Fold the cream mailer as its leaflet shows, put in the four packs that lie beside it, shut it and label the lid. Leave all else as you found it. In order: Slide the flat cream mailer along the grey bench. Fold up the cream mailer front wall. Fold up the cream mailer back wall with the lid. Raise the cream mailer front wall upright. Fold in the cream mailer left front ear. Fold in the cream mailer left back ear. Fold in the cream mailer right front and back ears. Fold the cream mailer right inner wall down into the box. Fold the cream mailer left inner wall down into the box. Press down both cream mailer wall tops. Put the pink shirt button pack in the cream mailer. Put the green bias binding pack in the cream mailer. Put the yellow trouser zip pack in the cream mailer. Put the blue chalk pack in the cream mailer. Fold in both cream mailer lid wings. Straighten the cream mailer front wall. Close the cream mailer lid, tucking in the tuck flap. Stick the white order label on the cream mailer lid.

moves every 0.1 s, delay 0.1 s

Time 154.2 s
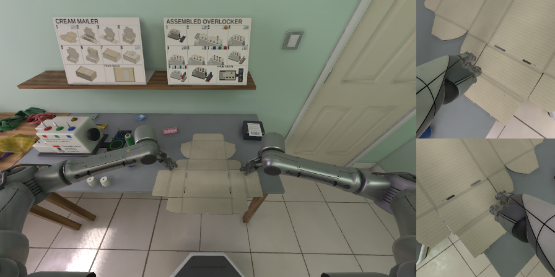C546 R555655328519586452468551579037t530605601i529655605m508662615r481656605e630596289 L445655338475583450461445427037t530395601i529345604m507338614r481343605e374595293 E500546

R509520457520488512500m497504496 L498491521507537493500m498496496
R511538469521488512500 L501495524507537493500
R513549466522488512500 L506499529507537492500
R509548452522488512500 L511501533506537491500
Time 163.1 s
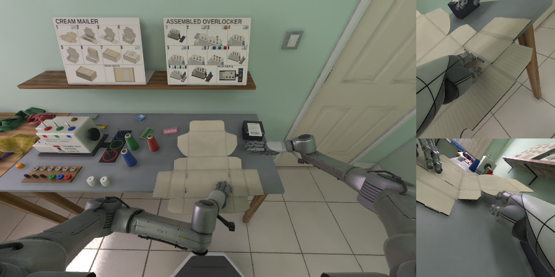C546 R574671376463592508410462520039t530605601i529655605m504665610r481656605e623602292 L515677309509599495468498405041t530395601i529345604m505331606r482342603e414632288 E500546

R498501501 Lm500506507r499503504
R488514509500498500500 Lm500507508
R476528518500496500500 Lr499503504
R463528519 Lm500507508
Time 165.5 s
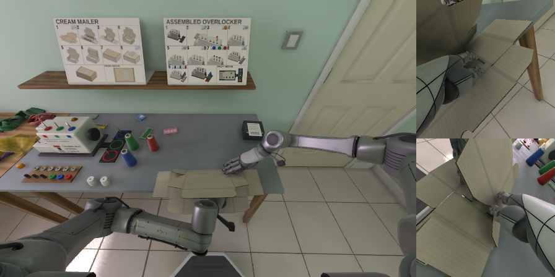C546 R549663349510599501401510495041t530605601i528657602m504665610r481656605e628575304 L515676310509600496468500405040t530395601i529345604m505334609r481344606e413632288 E500546

R498494536498491522500i502497503
R497498534499494520500
R497500529499498516500
R498502524499501512500
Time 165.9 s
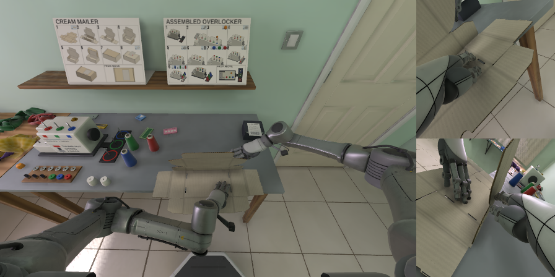C546 R547660362483598497403483486038t530605601i530652607m504665610r481656605e622587303 L515676310509600497468500405039t530395601i529345604m505334609r481344606e413632288 E500546

R498503522500503509500 Lm500513513r499501502
R498506522500506507500i499501499
R501507521500508505500 Lm500514513r499501501
R519497506501510500500i499503498 Lr500505504
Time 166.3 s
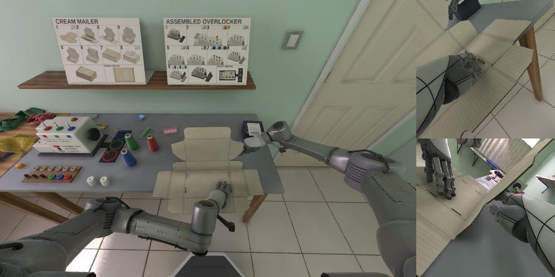C546 R546662371469595496406469490038t530605601i530652607m504665610r481656605e615595306 L515676310509600497468500405039t530395601i529345604m505334609r481344606e413632288 E500546

R541483486501511495500i499502498 L498504499m500514514r500501500
R554474473501511493500 L501494499m499513513
R553470469501511493500i500501498 L501483499r499499498
R545470468500510493500i501503497 L489476489r499498496e494493507
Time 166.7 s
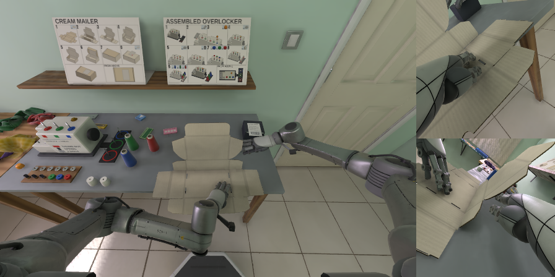C546 R560658368473596501404473504039t530605601i528653607m504665610r481656605e628589296 L515675310509600496468499405038t530395601i529345604m505337613r481347610e414631288 E500546

R535470467499509493500i501503496 L474475476m500504503r500496495e481494497
R510474467501506494500i500500499 L471484472500500500500m500494494r500496495e476497489
R484479466503502494500i500500499 L476495477503501499500m500490491
R465484466504499495500 L478509485510504496500m500489490
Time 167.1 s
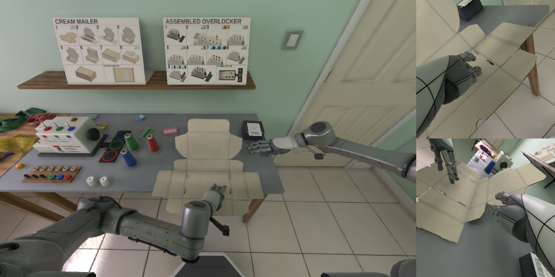C546 R574646356484599505403483517040t530605601i529655605m504665610r481656605e643573281 L507666302509599494468497405033t530395601i529345604m504346621r481347610e407630287 E500546

R456486467505499495500i500501499 L476517490519507493500m500493493
R451486466505498495500 L468516487525508491500e447488464
R452486467505498495500 L460508481526508490500e443480461
R468490478 L454497477526509489500e441471463
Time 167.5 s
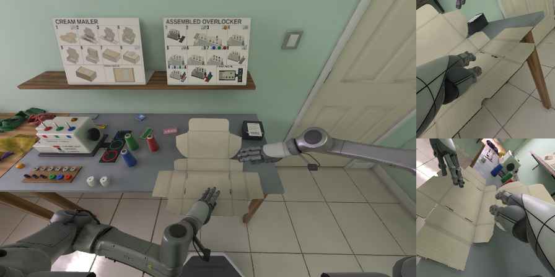C546 R558641342492599512402490515040t530605601i529655604m504665610r481656605e645564281 L498671298517597517462522410039t530395601i529345604m504335611r481347610e391628275 E500546

R487496491501499500500 L452486475526510489500e444463469
L455469476526510490500e450456478
L460457478524509490500e459454487
L475468486516506493500
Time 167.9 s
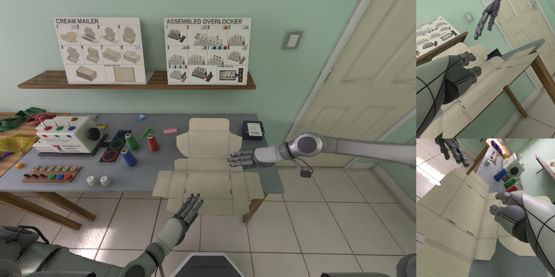C546 R551638337494599515401492514040t530605601i529655604m504665610r481656605e645560284 L480663290535581548457559432039t530395601i529345604m504334610r481347610e369614262 E500546

L490488495
L499498500
R500499499
hold
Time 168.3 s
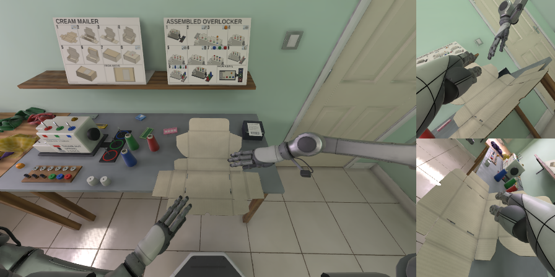C546 R551638337494599515401492513040t530605601i529655604m504665610r481656605e645560284 L474655287542571557458571443039t530395601i529345604m504334610r481347610e363606260 E500546

hold
hold
L500500500
hold
hold
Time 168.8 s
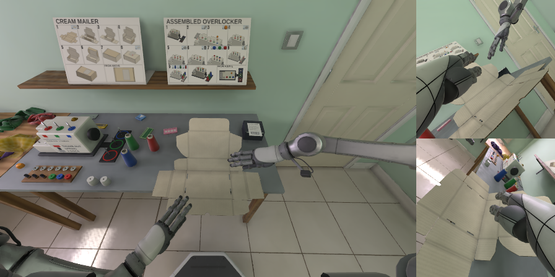C546 R551638337494599515401492513040t530605601i529655604m504665610r481656605e645560284 L474655287542571557458571443039t530395601i529345604m504334610r481347610e363606260 E500546

hold
R521506506498501502500 L516519507492498504500
R543512512496502505500 L532538514484496508500e530536508
R556515516495502508500 L543536518480494510500e540542514
R556516518495502508500 L545524519479494510500e545538519
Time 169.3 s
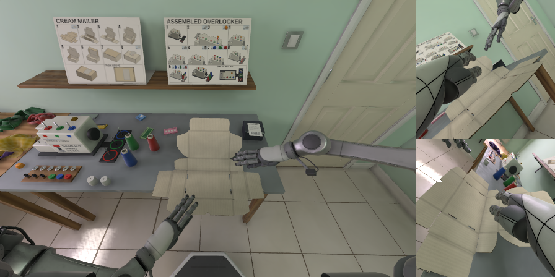C546 R559640339491599512402489515040t530605601i529655604m504666610r481656605e648563279 L480663290537579549456562434039t530395601i529345604m504334610r481347610e369613262 E500546

R549518521495501508500 L545512519479494510500e549534526
R539520526496501508500 L542502518479494510500e553528532
R524526536499500509500 L537492517480495510500e553520535
R509531545502498510500 L532488514480495509500e550513534
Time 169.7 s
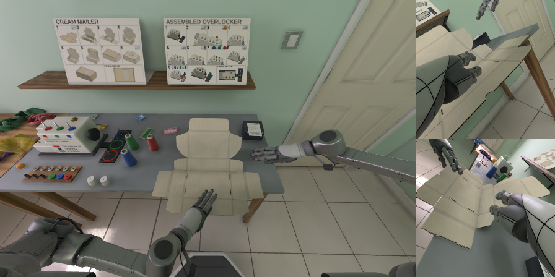C546 R579649350477597504404476517040t530605601i529655604m504666610r481656605e645578275 L499671299519596521457528414039t530395601i529345604m504334610r481347610e393629276 E500546

R495534547502498509500 L527491514483494507500e545509529
R484532545502499507500 L524498515486493505500
R471527538502499503500 L521507516488494504500
R461522530 L519513516490495503500
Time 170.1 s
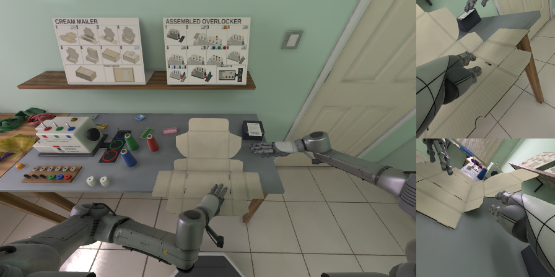C546 R577661366464593505408464515040t530605601i529655604m504666610r481656605e633592286 L509669303510599501462504408039t530395601i529345604m504334610r481347610e406632283 E500546

R455514521 L513519511495496501500
R453509513501501499500 L506522505499498500500e507503499
R452505508 L501515500
R454502505501499500500 L499510499m501502502r500499498
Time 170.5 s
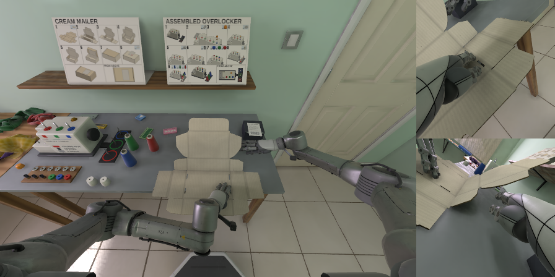C546 R560669376464593505408463514040t530605601i529655604m504665610r481656605e620599297 L515675308508599492467495406040t530395601i529345604m504332607r481344607e414633285 E500546

R468493496500494499500 Lr500504504
R485482484500488498500 Lm501504505r499500499
R497478474501485496500 Lm500504505r499500499
R499481469500485494500 Lm500505506r498500498
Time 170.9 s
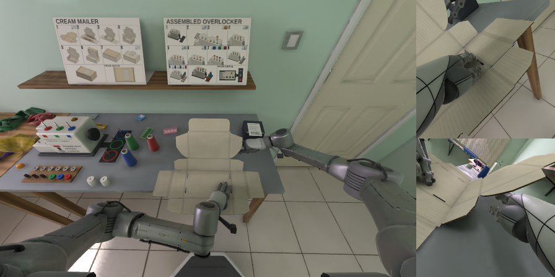C546 R547666375465594502407465506040t530605601i529655604m504666610r481656605e617598302 L516676308508600496468499405040t530395601i529345604m505332607r482344606e415634285 E500546

R500486468500488491500 Lr499500498
R500491468500492489500 Lm500506507r499500498
R500495468500498487500 Lm500507508r499500497
R501497468501503485500i501499501 Lr498499496
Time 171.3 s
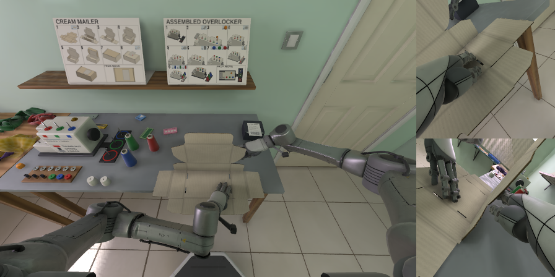C546 R548661362477597499403477490040t530605601i528655604m504666610r481656605e624589301 L516676308508600496468499405040t530395601i529345604m505332607r481343605e415634285 E500546

R501500470501504483500 Lm501508509r499501498
R500502473500505484500i502499502 L498504499r499499496
R498504478500504487500 Lm501509510r500501502
R499505482500504489500i502498502 Lm501510511r501502504
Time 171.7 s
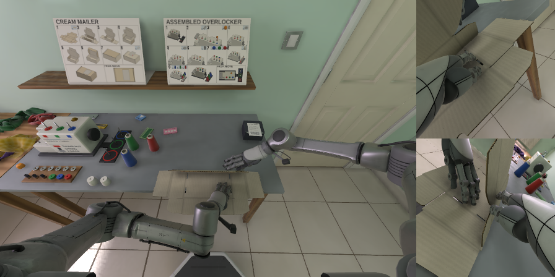C546 R549661349502600500400502497040t530605601i528656604m504666610r481656605e630574301 L516677309509600496468499405041t530395601i529345604m505332607r480343601e415634285 E500546

R498506486500503490500i501496504 Lr501502504
R498506490500502491500i501497503 Lm500511512r501501502
R498505493i502497503 Lr501502503
R499505496499499496500i503496504 Lm500512512r501502504
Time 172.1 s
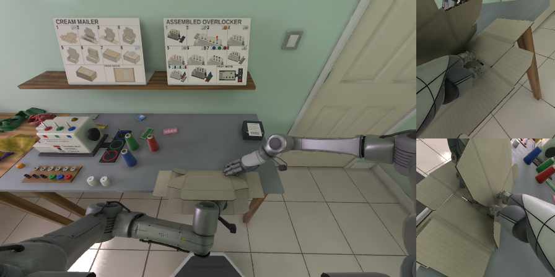C546 R549663344512599501401512501041t530605601i527657602m504666610r481656605e629570304 L516676309509600496468499405040t530395601i529345604m505332607r480343604e414634285 E500546

Ri505496505 Lm501512513r501501502
Ri506496505
R499503500500498497500i506496505 Lm501512513
R501498512500495504500i506494507
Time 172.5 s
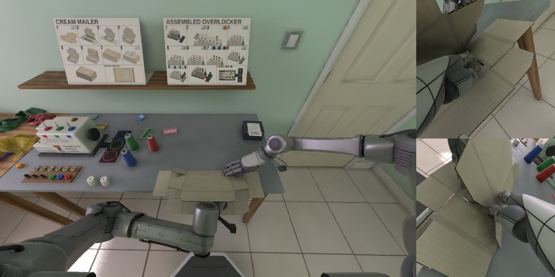C546 R549663344512599500401512502041t530605601i526657601m504666610r481656605e629570304 L515676309509600496468499405040t530395601i529345604m505333608r481343605e414634285 E500546

R502493525500493512500i506494507
R502492533499491518500i505495506
R500495535499492520500i502497503 Lm500513513
R499499533500495519500i501498502
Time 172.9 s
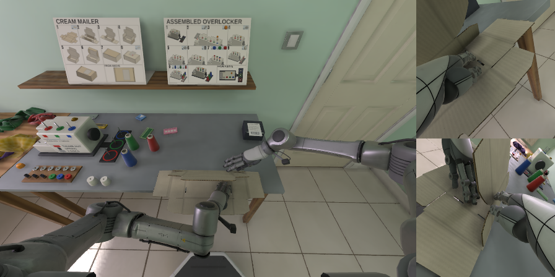C546 R549661352495600499400495494038t530605601i532652608m504666610r481656605e629578301 L516676309509600496468499405040t530395601i529345604m505333609r481343605e415634285 E500546

R498501531500499516500i500500499 Lm500513513
R498504529500503512500i499500500 Lm500514513
R499507529500507510500i498503497
R500511529501510507500i497503497 Lm499514513
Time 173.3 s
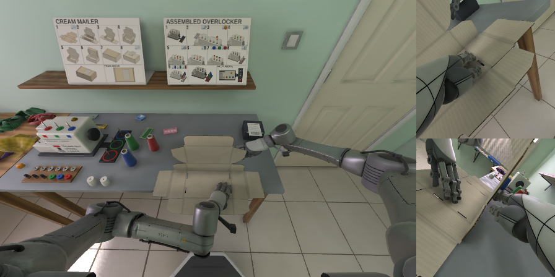C546 R548661365472596497404472491038t530605601i532651609m504666610r481656605e622591302 L516676309509600496468499405040t530395601i529345604m505333609r481344605e414634285 E500546

R504512525501512504500i498503496 Lm499514514
R522503510501511500500
R543491494501509497500
R554481483501508494500
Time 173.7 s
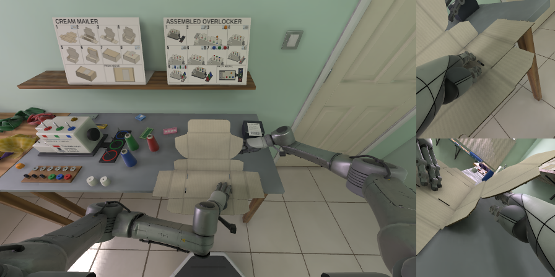C546 R551665374466594501406466505039t530605601i529654605m504666610r481656605e619596301 L516676308509600496468499405040t530395601i529345604m505334609r481344605e415634285 E500546

R553477477500507493500 L499504497m500515514
R546474472499506492500 L499493499m500515515
R537471468499505492500 L497481497
R522469461498505492500 L484475485e490494503
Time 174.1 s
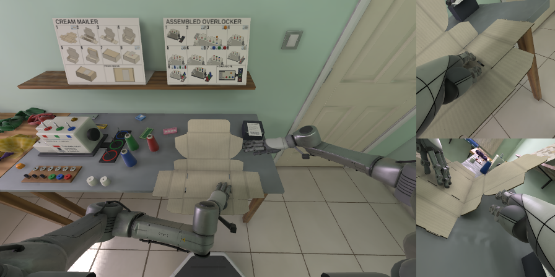C546 R574655364478597505404477516039t530605601i529654604m504666610r481656605e640579285 L515674309509599495467498405037t530395601i529345604m504340616r481344606e414633286 E500546

R505470455498504493500 L471477473m500505504r500499499e477495494
R485474456500502494500 L470487474500501500500m500491491
R470479462503500495500 L476500482504502498500m500487488
R458484469504498496500 L477512489512504495500m500490490
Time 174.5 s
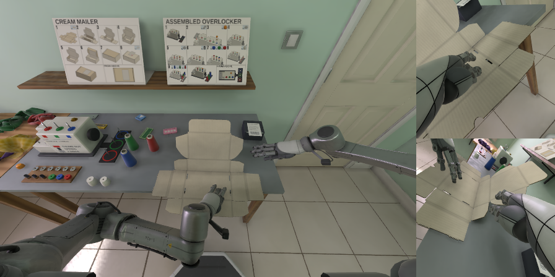C546 R575644347488599506403487521039t530605601i529654604m504665610r481656605e648564275 L506667300509599494467497406035t530395601i529345604m504343619r481343605e404632282 E500546

R452489473505498496500 L473518491520507492500m500495494e452489469
R448490474505498496500 L464514487525509490500e441480463
R450489476505498497500 L456506481526510489500e436472459
R467492484 L451493477526510488500e437463460
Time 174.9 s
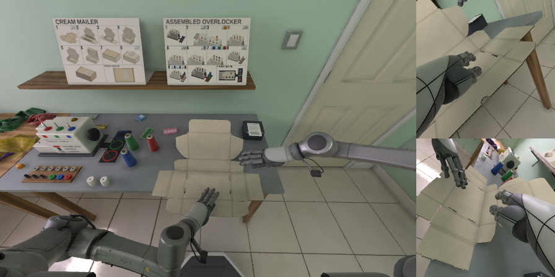C546 R558640337494599512402492519039t530605601i529654604m504666610r481656605e646559279 L496672298518597517460523411039t530395601i529345604m504335610r481343605e389628271 E500546

R487496493501499500500 L450481475525511488500e442455468
L454466476525511489500e449449480
L462457479524511490500e460450490
L478469486515507493500e477467496
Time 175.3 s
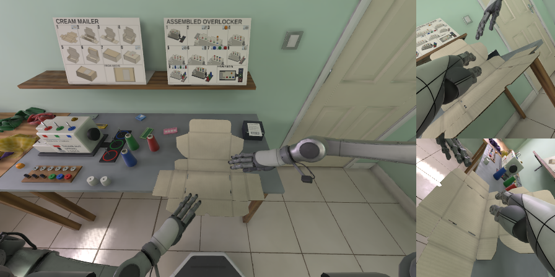C546 R551638333495599515402492517039t530605601i529655604m504666610r481656605e645556284 L476660289539577550455563437039t530395601i529345604m504335610r481343605e362606257 E500546

L492488494e492486501
Le499497502
L500500499500501500500
hold
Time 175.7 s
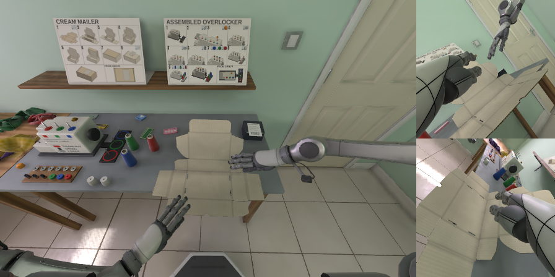C546 R551638333495599515402492517039t530605601i529655604m504666610r481656605e645556284 L472655287544571555456570445039t530395601i529345604m504335610r481343605e360603256 E500546

hold
hold
hold
R500500500
hold
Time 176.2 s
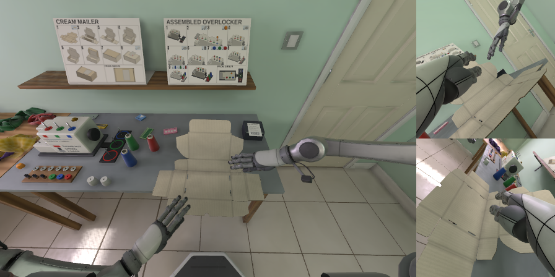C546 R551638333495599515402492517039t530605601i529655604m504666610r481656605e645556284 L472655287545571554455570445039t530395601i529345604m504335610r481343605e360602256 E500546

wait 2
Rt499497503i499499503
Rt494478520i498490512m501493507r501498503
Rt487442534i497475522m501477517r503488512
Rt482407531i497466525m502462522r506477519
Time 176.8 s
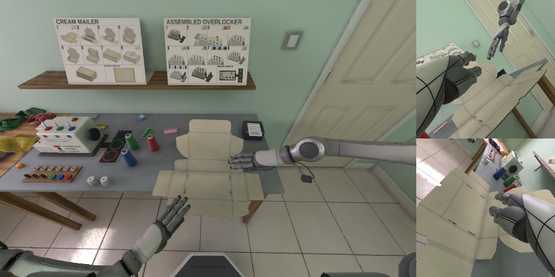C546 R551639334495599515402492517046t527593612i528649612m505661615r481655607e645556284 L472655287545571554455570445039t530395601i529345604m504335610r481343605e360602256 E500546

Rt484408513i497469518m501462516r506470519
Ri498480509m501474508r505476513
Rt496470495m500484503r502482507
Rm500492501r501488504
